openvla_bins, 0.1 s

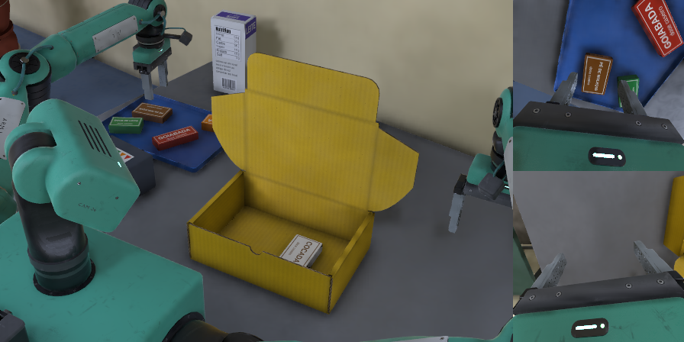R 358 97 948, 0 82 57, -87 -28 40, 110. L -255 -212 1608, 1 82 58, -36 54 -76, 67. Base. Camera 838, 0 -82 -57

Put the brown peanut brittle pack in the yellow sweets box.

128 128 128 128 128 128 255 128 128 128 128 128 128 154 128 128 128
